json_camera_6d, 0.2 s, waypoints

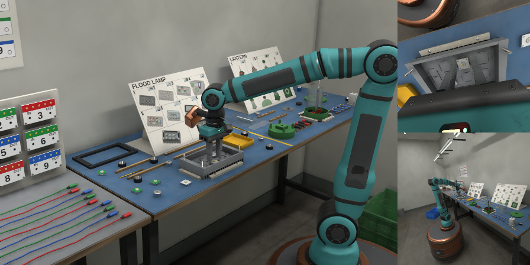R 56 85 1675, 0 93 35, -71 25 -66, 36. Base. Camera 730, 1 -93 -36
{"arm": {"position": [0.056, 0.085, 1.675], "rotation": [0.709, 0.252, -0.659, -0.706, 0.250, -0.663], "gripper": 0.036}, "base": [0.000, 0.000, 0.000]}

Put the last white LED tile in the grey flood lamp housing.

{"arm": {"position": [0.039, 0.056, 1.642], "rotation": [0.517, 0.304, -0.800, -0.856, 0.181, -0.484], "gripper": 0.036}, "base": [0.000, 0.000, 0.000]}
